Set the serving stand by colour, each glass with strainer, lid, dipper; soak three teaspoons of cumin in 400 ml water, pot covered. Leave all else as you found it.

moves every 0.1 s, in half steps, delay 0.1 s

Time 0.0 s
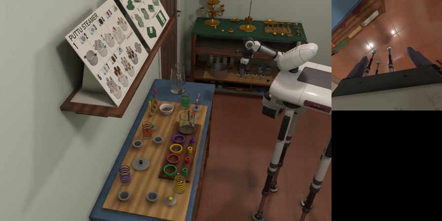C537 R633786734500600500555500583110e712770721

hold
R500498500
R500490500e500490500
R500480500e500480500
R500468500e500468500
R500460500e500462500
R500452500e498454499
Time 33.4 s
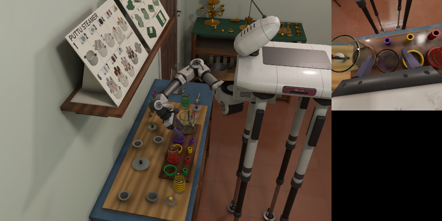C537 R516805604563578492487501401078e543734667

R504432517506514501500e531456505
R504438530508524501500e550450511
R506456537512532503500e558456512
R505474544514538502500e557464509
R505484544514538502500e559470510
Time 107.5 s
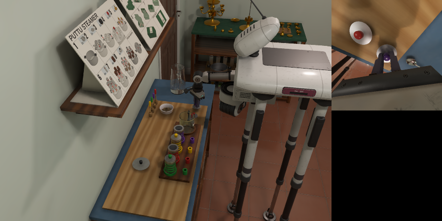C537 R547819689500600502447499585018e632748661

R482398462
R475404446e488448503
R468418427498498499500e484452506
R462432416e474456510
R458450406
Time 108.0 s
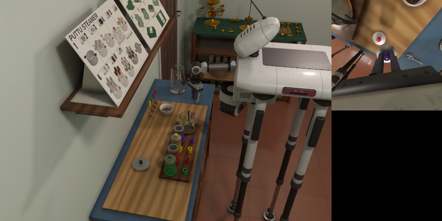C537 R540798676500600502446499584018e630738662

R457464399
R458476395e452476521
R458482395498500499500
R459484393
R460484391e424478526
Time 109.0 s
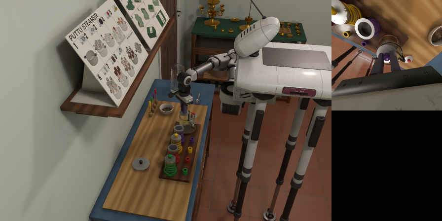C537 R518786620501600501447499584018e591722672

R472510403497500501500e390480496
R481518433e421494496
R490524463e453502497
R497522488
R499514497
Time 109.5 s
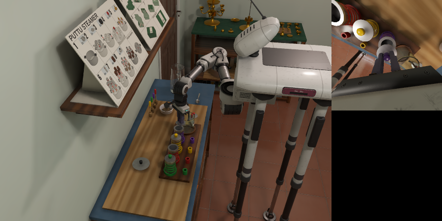C537 R514790604500600500447500584018e573719672

R500506500
R500502500
hold
hold
R489510500501500498500
R481520498503500499500
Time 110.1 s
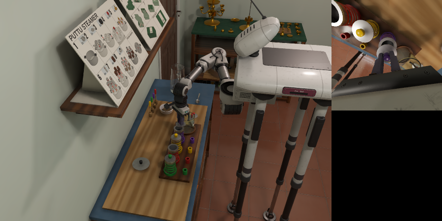C537 R514792604500600500446500584018e572720672

R484528497
R494528498
R498524499
R500516500
R500508500
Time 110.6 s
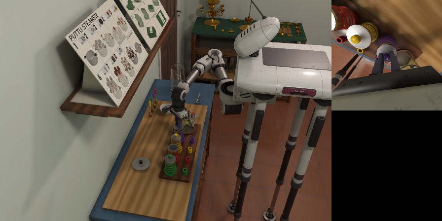C537 R511798604500600501446499584018e567722672

hold
hold
R500500500500500500522
hold
hold
hold
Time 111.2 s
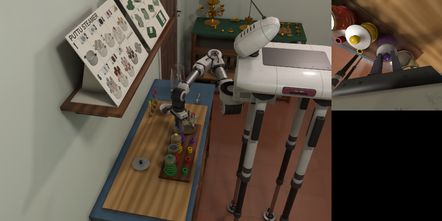C537 R511799604500600501446499584030e567723672

hold
hold
R500496500
R500480500
R500458504e517478496
R505438518e537468494
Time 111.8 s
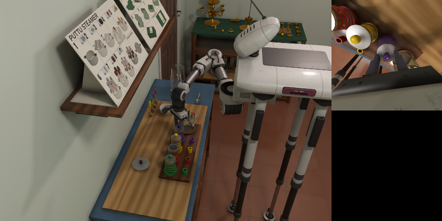C537 R511797604500600501446499584040e567722672

R510428537
R518440564
R525460589
R532482603e614528503
R534498608e613528496
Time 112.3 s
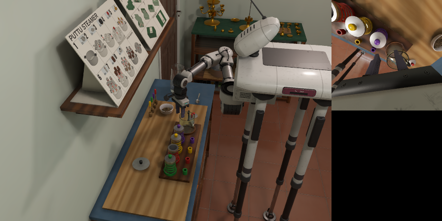C537 R515782619500600501447500585040e591721672

R537510607500500500500e607528489
R539516606e598534485
R541522602e588536483
R542530599500500500500e580536480
R542542594e570538480
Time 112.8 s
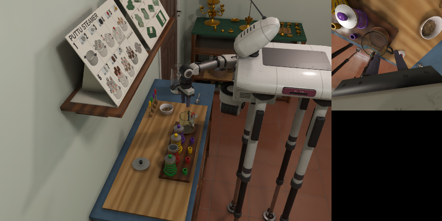C537 R526786646500600500446500584040e615730668

R543554588e563538479
R539568578e551542483
R532580566e536546487
R523590547e523548492
R515592530501500503500e518546493
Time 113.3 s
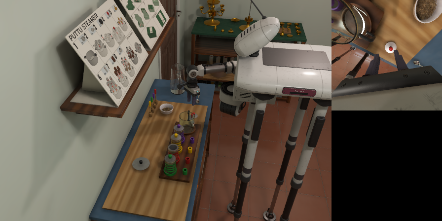C537 R535800664501600500446501584040e625739665

R508574517
R503550508
R499528502
R500516500
hold
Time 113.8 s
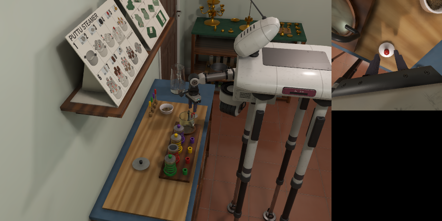C537 R538817669500600500446500584040e627747664

hold
hold
R507512503
R514524504501502498500
R512536503
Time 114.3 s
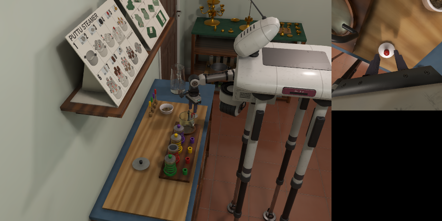C537 R539820669500600500447500585040e628749663

R506542502
R502538501
R500526500
R498512499
hold
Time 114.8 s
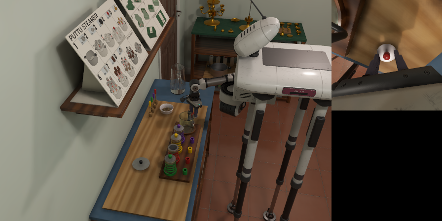C537 R540828670501600500447500585040e628753663

hold
hold
R500500500500500500474
hold
hold
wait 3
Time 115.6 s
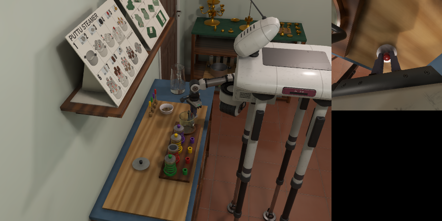C537 R540828670501600501447500585018e628753663

hold
R500500500500500500495
R500488500
R500464500e504476500
R499434497e502458501
R495408491
R487396486
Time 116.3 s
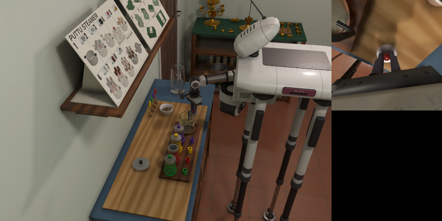C537 R539816669500600501447500585018e629746663

R477394477500498500500
R467402464e466448514
R456410451e453446519
R448426438e440450522
R440444426
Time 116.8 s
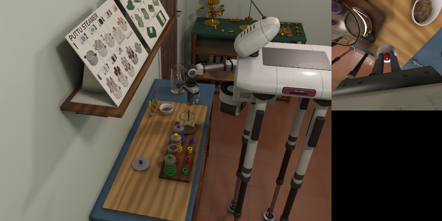C537 R531793661500600501446499584018e623736666

R437462419
R438476412498500499500
R441488405e404474522
R445494400e400474516
R452498399e398474509
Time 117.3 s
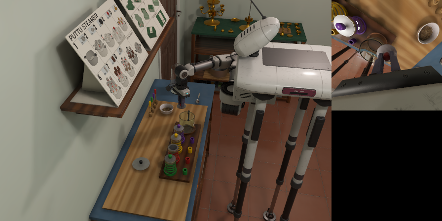C537 R515786638501600501446500584018e601728672

R457498397
R463498393
R468496393
R473496390e392474482
R480496389e392472473
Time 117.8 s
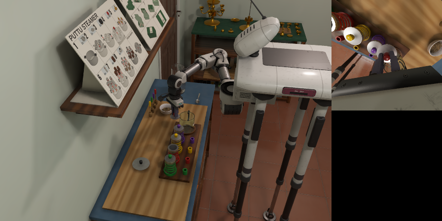C537 R505785611500600501446500584018e574722673

R487498388e393472465
R494498388e389498463
R498500388498500499500e385516459
R503504388
R506512394
